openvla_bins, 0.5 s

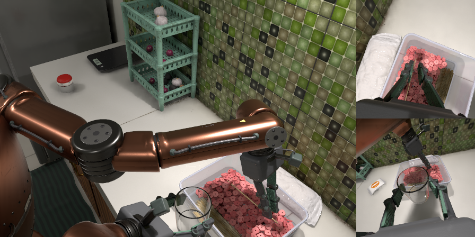R 29 206 677, 62 1 78, 69 48 -55, 74. L 241 235 809, 24 89 40, -75 43 -50, 16. Camera 762, 0 -76 -65

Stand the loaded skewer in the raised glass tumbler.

128 128 128 128 128 128 111 128 135 133 128 129 129 29
